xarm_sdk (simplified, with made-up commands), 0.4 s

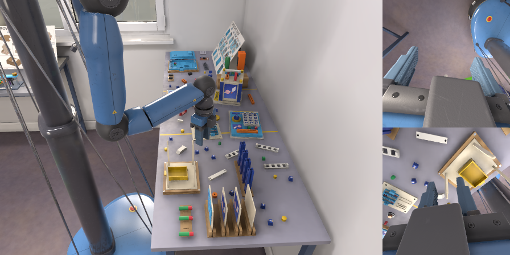R 353 -198 183, 0 0 -100, -87 -50 0, 36. L 80 510 219, 0 0 -100, 0 -100 0, 94. Base. Camera -22 -918 846, 33 73 -60, 91 -41 0
right.set_servo_cartesian([352.6, -198.2, 182.7, 179.9, 0.2, -60.1])
right.set_gripper_position(323)
left.set_servo_cartesian([79.7, 509.8, 218.7, -179.9, -0.1, 0.0])
left.set_gripper_position(850)
base.move(0.0, 0.0, 0.0)

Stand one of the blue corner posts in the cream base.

right.set_servo_cartesian([464.2, -217.5, 158.0, 179.9, 0.0, -93.6])
left.set_servo_cartesian([79.9, 509.5, 218.8, -179.8, -0.1, 0.0])
